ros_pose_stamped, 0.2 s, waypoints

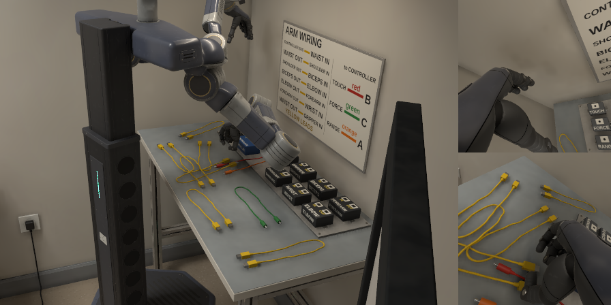R 332 -45 869, -19 4 -98, 20 98 0, 19, tips 17 23 106, 17 71 107, 6 44 74, -10 40 66, -21 39 60. L 575 159 1214, 0 0 -100, -100 0 0, 96, tips 15 12 123, 21 -106 124, 4 -106 125, -13 -107 122, -28 -104 102. Base. Camera -784 -1248 1637, 62 66 -43, 74 -67 3
right_pose: {position: {x: 0.3325, y: -0.0454, z: 0.8692}, orientation: {x: -0.098, y: -0.990, z: -0.011, w: 0.099}}
right_gripper: {position: 0.0194}
right_thumb: {thumb_x: 0.0165, thumb_y: 0.0228, thumb_z: 0.1065}
right_index: {index_x: 0.0172, index_y: 0.0706, index_z: 0.1073}
right_middle: {middle_x: 0.0064, middle_y: 0.0437, middle_z: 0.0745}
right_ring: {ring_x: -0.0099, ring_y: 0.0405, ring_z: 0.0662}
right_little: {little_x: -0.0213, little_y: 0.0390, little_z: 0.0596}
left_pose: {position: {x: 0.5749, y: 0.1594, z: 1.2139}, orientation: {x: 0.707, y: -0.707, z: -0.001, w: 0.000}}
left_gripper: {position: 0.0960}
left_thumb: {thumb_x: 0.0151, thumb_y: 0.0120, thumb_z: 0.1231}
left_index: {index_x: 0.0211, index_y: -0.1057, index_z: 0.1242}
left_middle: {middle_x: 0.0040, middle_y: -0.1062, middle_z: 0.1253}
left_ring: {ring_x: -0.0125, ring_y: -0.1069, ring_z: 0.1215}
left_little: {little_x: -0.0281, little_y: -0.1044, little_z: 0.1022}
base: {forward: 0.0000, left: 0.0000, turn_left: 0.000}

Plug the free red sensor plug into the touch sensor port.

right_pose: {position: {x: 0.3190, y: -0.0504, z: 0.8399}, orientation: {x: -0.099, y: -0.989, z: -0.011, w: 0.112}}
right_gripper: {position: 0.0196}
right_thumb: {thumb_x: 0.0165, thumb_y: 0.0226, thumb_z: 0.1065}
right_index: {index_x: 0.0167, index_y: 0.0709, index_z: 0.1074}
right_middle: {middle_x: 0.0064, middle_y: 0.0438, middle_z: 0.0746}
right_ring: {ring_x: -0.0103, ring_y: 0.0414, ring_z: 0.0652}
right_little: {little_x: -0.0213, little_y: 0.0392, little_z: 0.0595}
left_pose: {position: {x: 0.5748, y: 0.1601, z: 1.2139}, orientation: {x: 0.707, y: -0.707, z: -0.001, w: 0.000}}
base: {forward: -0.0001, left: 0.0003, turn_left: 0.000}
